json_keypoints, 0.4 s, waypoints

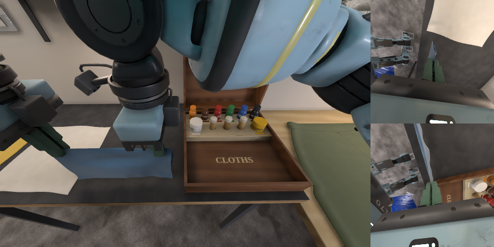R 376 53 152, 1 -1 -100, 100 1 1, 3. L 375 255 153, 0 -1 -100, 100 2 0, 3. Base. Head 0 43. Camera 228 0 360, 73 0 -68, 0 -100 0
{"right": {"points": [375.5, 54.0, 271.6, 364.8, 52.8, 151.5, 387.5, 53.0, 151.7]}, "left": {"points": [374.2, 256.0, 272.8, 385.9, 254.8, 152.8, 363.1, 254.4, 152.7]}, "base": [0.0, 0.0, 0.000], "head": [-0.001, 0.752]}

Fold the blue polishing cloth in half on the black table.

{"right": {"points": [378.1, 53.5, 252.0, 366.3, 52.2, 132.0, 391.2, 52.5, 132.1]}, "left": {"points": [377.3, 256.9, 252.6, 390.3, 255.9, 132.6, 365.0, 255.4, 132.6]}, "head": [-0.001, 0.751]}
